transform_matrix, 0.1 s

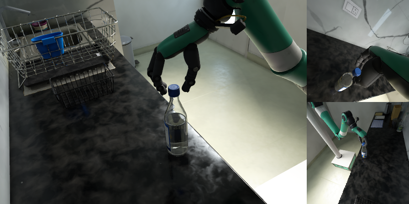R 648 -197 240, 7 -4 -100, 89 -45 8, 38, tips 21 29 154, 34 87 155, 9 87 155. Camera 912 306 602, -30 -75 -58, -90 43 -10
matrix: 0.447 0.892 0.067 0.648 0.894 -0.446 -0.043 -0.197 -0.008 0.079 -0.997 0.240; gripper: 0.038; thumb: 0.021 0.029 0.154; index: 0.034 0.087 0.155; middle: 0.009 0.087 0.155

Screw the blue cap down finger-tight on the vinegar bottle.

matrix: 0.071 0.994 0.087 0.648 0.997 -0.072 0.001 -0.197 0.007 0.087 -0.996 0.241
